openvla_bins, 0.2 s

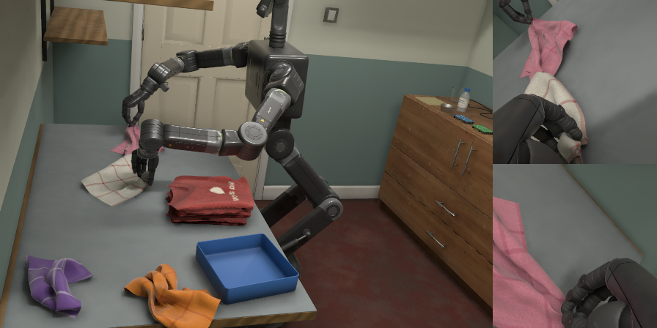R -453 -166 2084, -13 91 39, -83 11 -54, 0, tips 19 48 121, 24 58 125, 6 51 125, -13 50 122, -27 53 109. L -317 46 1691, -13 91 40, 29 42 -86, 37, tips 16 -22 124, 21 -74 126, 4 -75 125, -12 -74 121, -27 -76 110. Base. Camera 784, 13 -91 -40

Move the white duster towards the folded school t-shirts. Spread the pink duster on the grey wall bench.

128 128 128 128 128 128 0 128 128 128 128 128 128 128 128 128 128 128 128 128 128 128 128 128 127 128 128 129 119 126 126 128 128 131 128 128 128 128 128 128 128 128 127 128 128 128 128
